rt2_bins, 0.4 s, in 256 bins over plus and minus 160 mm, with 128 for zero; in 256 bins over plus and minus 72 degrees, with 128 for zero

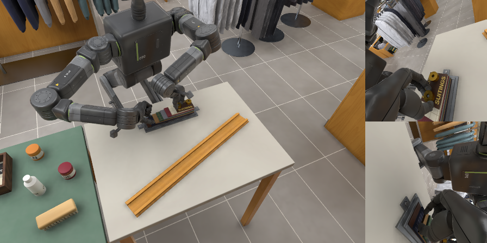R 367 -185 33, 16 60 -78, -96 27 0, 11, tips 14 28 124, 15 66 125, 7 43 72, -10 41 64, -22 40 58. L 404 -56 70, -1 0 -100, 48 -88 0, 17, tips 14 -31 124, 24 -64 125, 6 -62 125, -10 -43 56, -22 -42 51. Base. Camera 1026 -527 872, -50 40 -76, 63 78 0

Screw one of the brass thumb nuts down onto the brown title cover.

0 128 128 128 128 128 128 238 128 126 128 128 129 128 128 128 125 128 128 125 129 129 126 128 128 128 128 128 154 202 127 145 134 129 119 131 128 118 132 128 128 128 128 128 128 128 128 128
